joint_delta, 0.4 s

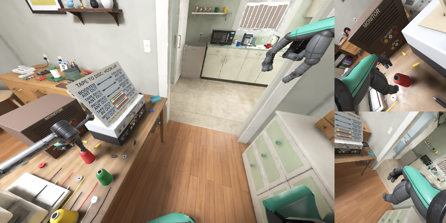R joints 93 113 -47 128 103 -81 20, 314 -398 544, 14 0 -99, 99 0 14, 44, tips 16 17 125, 24 76 125, 6 76 125, -10 40 66, -21 39 59. L joints 47 52 -60 95 26 -83 90, 530 324 142, 0 -1 -100, -66 -75 1, 64, tips 15 -7 124, 24 -86 125, 6 -86 125, -10 -40 66, -21 -39 59. Torso joints 331. Base. Head -15 38. Camera 103 -23 657, 73 -21 -65, -27 -96 1

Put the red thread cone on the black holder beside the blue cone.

R500500500500500500500501t500500500i500500500m500500500r500500499l500500500 L471475487456467542518491t501491500i500504500m500504500r500500499l500499500 B500500500
